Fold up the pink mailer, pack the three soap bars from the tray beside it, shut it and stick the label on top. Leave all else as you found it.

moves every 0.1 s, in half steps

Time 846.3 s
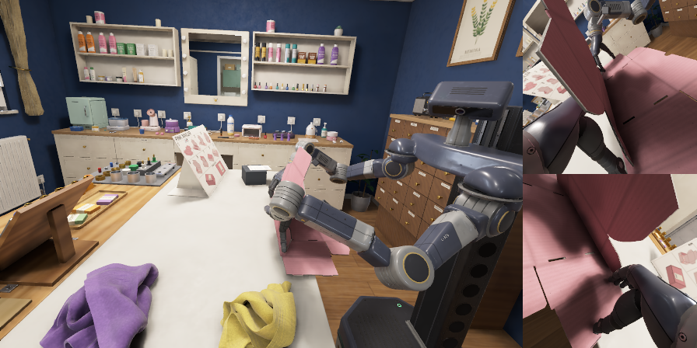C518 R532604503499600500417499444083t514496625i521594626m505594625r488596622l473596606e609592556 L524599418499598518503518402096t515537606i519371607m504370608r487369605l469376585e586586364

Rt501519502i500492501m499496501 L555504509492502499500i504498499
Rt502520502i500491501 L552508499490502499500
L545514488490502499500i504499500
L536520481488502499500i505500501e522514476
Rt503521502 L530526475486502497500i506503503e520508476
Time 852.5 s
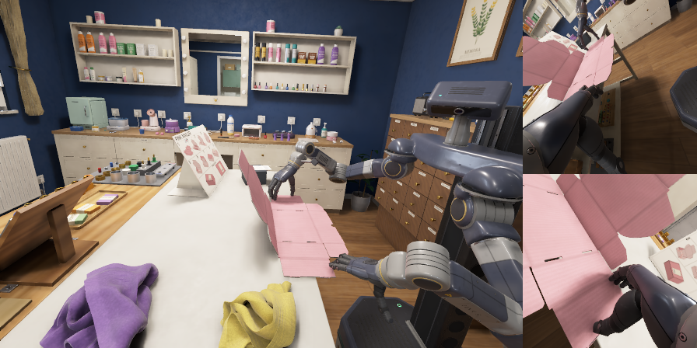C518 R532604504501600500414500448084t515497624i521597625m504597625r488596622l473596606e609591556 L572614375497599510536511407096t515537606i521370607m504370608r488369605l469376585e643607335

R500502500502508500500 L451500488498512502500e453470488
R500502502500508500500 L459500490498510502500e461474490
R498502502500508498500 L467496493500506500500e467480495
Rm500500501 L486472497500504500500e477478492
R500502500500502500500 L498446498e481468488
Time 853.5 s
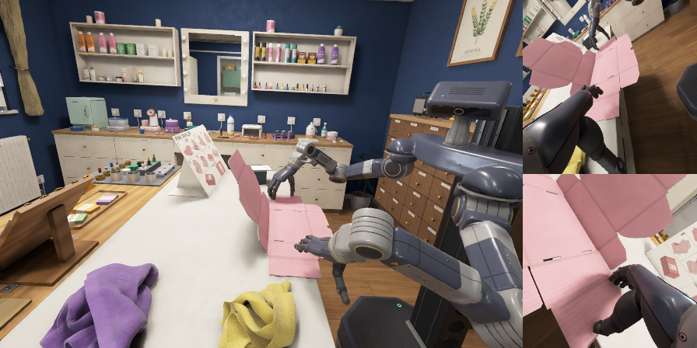C518 R531604504500600500411500454084t515497624i521597625m504596625r488596622l473596606e609591556 L546599372499600507528507404096t515537606i521370607m504370608r487369605l469376585e617586332

Rm499501500 L404486501492498499500
L404490507492498499500e421442541
Rm499502500 L405492515494498501500e422444551
L408494525494498501500e425446563
L411498536
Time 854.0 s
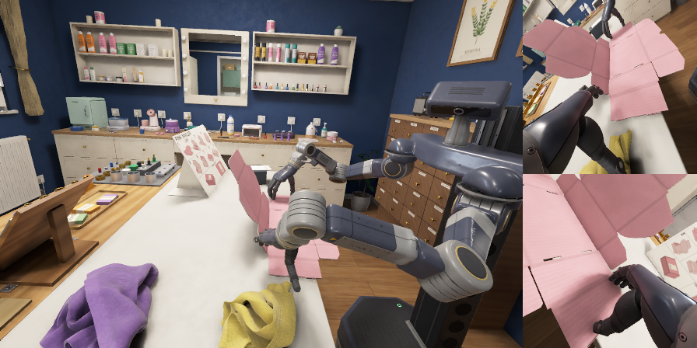C518 R531604504500600500411500454084t515497624i521597625m504596625r488596622l473596606e609591556 L517596375501600501530501405096t515537606i521370607m504370608r487369605l469376585e595571345

L427504555498504502500
Rm500501500 L444512571500510504500
L467522583504514504500
L488526585506516503500
L499518554504512502500
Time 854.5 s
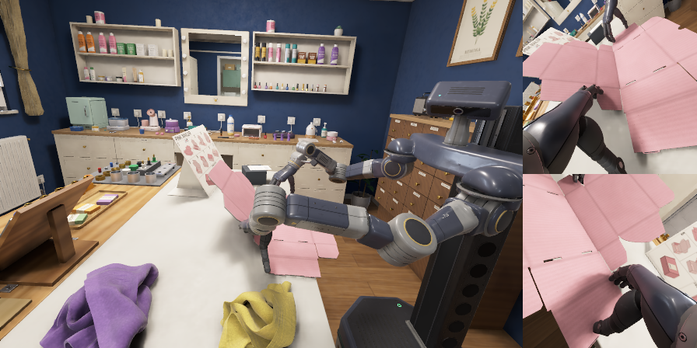C518 R531604504500600500411500454084t515497624i521597625m504596625r488596622l473596606e609591556 L506600394499600505521505402096t515537606i522370607m502370608r487369605l469376585e583567363

Rm500501501
Lm503500500r500499499
Li498501501
L504500498498500500500m504500500r500499498
R502508498m501502500 L503494484492498499500
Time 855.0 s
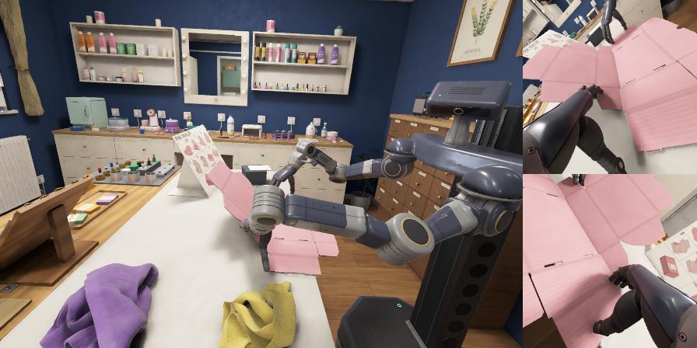C518 R531604504500600500411500455084t515497624i521597625m503596626r488596622l473596606e609591556 L506600396500600505519505402096t515537606i522369606m502369608r488370605l469376585e582567365

R502514498 L503488466486496497500i497502501r500498498
L504484455482492498500m504501501r500499500
L506488453482488496500
Rm501501501 L508490459484484495500m501501501r500501501
L507494467484482495500i501500500m498500500
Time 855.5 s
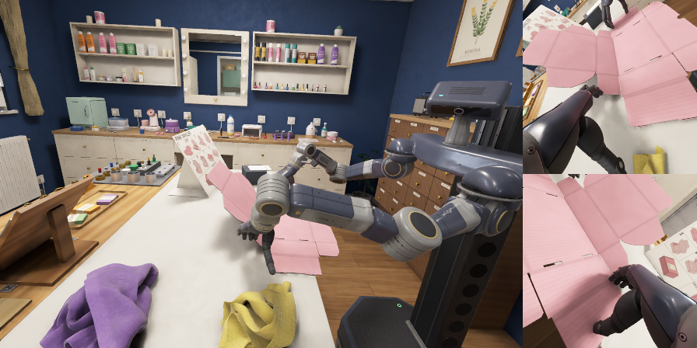C518 R531604504499600500411499455085t515497624i521597625m504596625r488596622l473596606e609592556 L507597385503600491528491404096t515537606i520371608m506370608r487369604l469376585e583563362

L492508481486478495500
L478520498488476495500
Rt501501501 L472526519492478497500i501499500m499500500
L473524533498482500500
Rm501502502 L482520540504490502500
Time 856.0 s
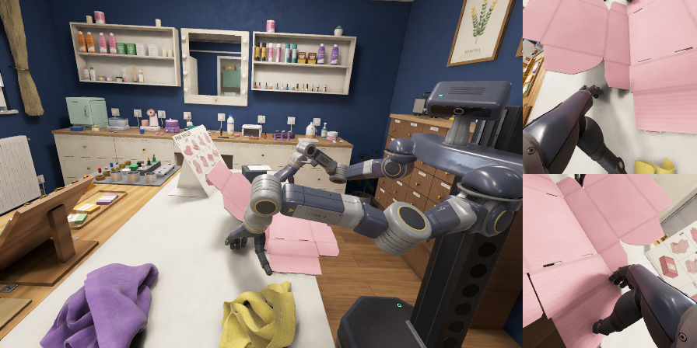C518 R531604504499600500411499455084t515497625i521597625m504596625r488596622l473596606e609592556 L501602387509598484546482413096t515537606i521370607m504370608r487369604l469376585e581562367

L494516541509500505500
L500512542513508509500
L503510538515510509500
L504506524511508505500
Rt500501500m501503501
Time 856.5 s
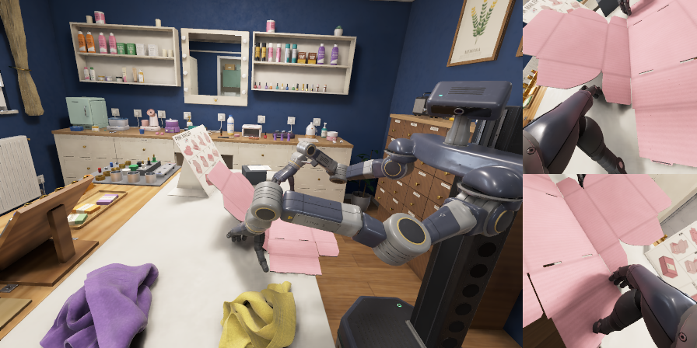C518 R531604504498600500411499455084t515497625i521597625m504596626r488596622l473596606e610592556 L501605396503600493542492410096t515537606i521370607m504370608r487369604l469376585e581568366

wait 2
L500500500
R504510498t500501499m500503500
R504500498
R504490500
R507488505502494496500t500499500
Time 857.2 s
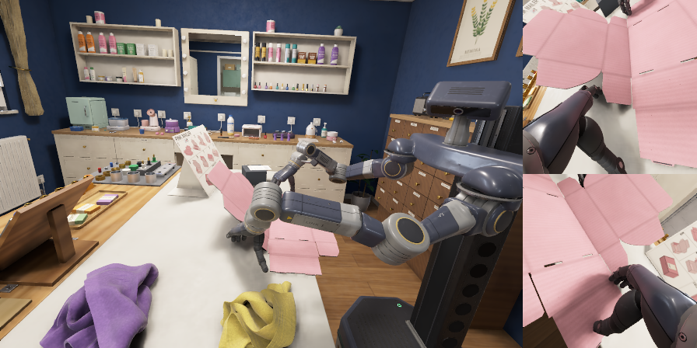C518 R531604504500600500411500455084t515498624i521597625m504598626r488596622l473596606e609591556 L501605396503600493542493410096t515537606i521370607m504370608r487369604l469376585e581568366

R509494513500492498500m500499500e505490508
R507508511m500498500
R504520504 L504498502502502502500
R502532500 L508500501511512505500
R502542500m500499500 L512500501517524507500
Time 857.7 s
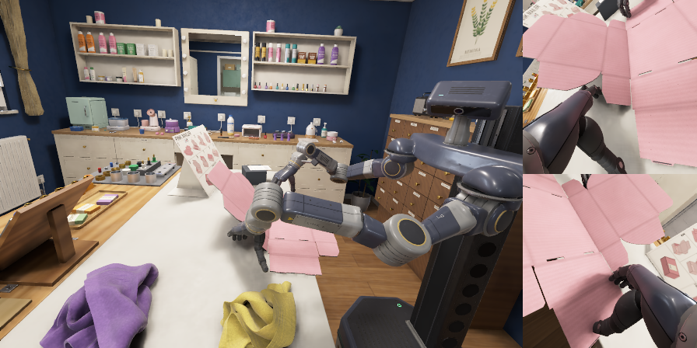C518 R532604506499600499412499452085t515497624i521597625m504597625r488596622l473596606e611592557 L502605396501600497538496408096t515537606i521370607m504370608r487369604l469376585e582569366

R502544502 L516500503519528506500
R504544502502498496500m500500501 L517498507520530504500
R504542504t501502501 L521494506520530504500
Rt501503501m501500502 L525488510520530504500i501501500
Ri500500501m501501503 L520488524516526501500
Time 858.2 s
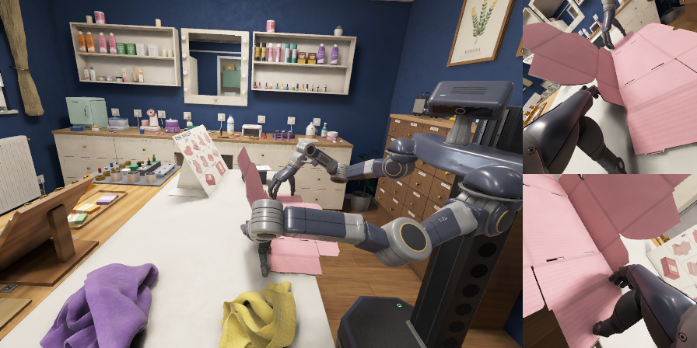C518 R532604506499600500413499451086t515495624i521596625m504596624r488596622l473596606e610592556 L507603397498599516512517402096t515537606i521370607m504370608r487369604l469376585e582570366

Rt501504501 L512488547512524499500
L508490562506518499500
Rm501501503 L508492566502512500500
Rt501505502 L510494563498508500500e500510504
L513492559498506500500i501499499
